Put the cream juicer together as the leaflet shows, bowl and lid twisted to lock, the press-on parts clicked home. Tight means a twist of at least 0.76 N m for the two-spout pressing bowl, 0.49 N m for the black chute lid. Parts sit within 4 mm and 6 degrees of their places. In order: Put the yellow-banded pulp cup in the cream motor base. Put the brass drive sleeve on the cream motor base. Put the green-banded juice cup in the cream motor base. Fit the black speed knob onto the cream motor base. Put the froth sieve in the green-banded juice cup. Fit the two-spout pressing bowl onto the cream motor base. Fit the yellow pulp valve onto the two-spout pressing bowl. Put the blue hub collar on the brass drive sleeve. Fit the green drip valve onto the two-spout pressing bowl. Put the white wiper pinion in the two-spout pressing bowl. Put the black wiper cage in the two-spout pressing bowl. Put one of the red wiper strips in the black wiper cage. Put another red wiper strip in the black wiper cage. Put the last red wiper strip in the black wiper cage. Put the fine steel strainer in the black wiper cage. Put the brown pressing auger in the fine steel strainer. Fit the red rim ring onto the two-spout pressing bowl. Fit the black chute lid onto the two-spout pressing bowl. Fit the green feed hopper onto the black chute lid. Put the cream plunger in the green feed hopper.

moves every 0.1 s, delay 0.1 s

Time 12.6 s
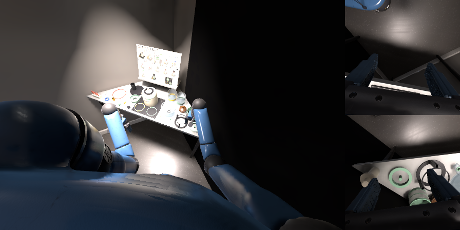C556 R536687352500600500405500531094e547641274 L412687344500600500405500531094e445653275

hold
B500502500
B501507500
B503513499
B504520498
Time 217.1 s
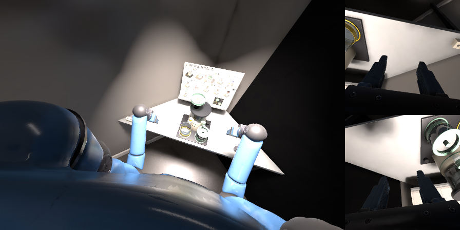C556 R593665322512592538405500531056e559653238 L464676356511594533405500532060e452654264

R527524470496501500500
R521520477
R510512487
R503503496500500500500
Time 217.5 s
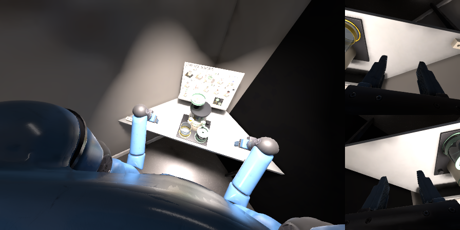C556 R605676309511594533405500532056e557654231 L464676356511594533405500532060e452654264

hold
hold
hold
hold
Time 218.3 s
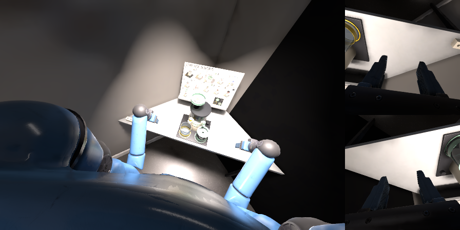C556 R606676308511594533405500532056e556654230 L464676356511594533405500532060e452654264

hold
hold
hold
hold
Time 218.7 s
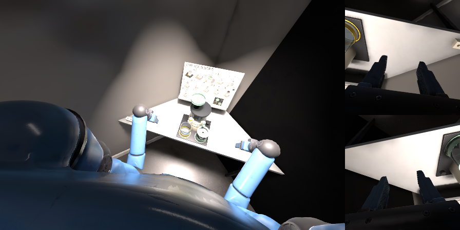C556 R606676308511594533405500532056e556654230 L464676356511594533405500532060e452654264

done
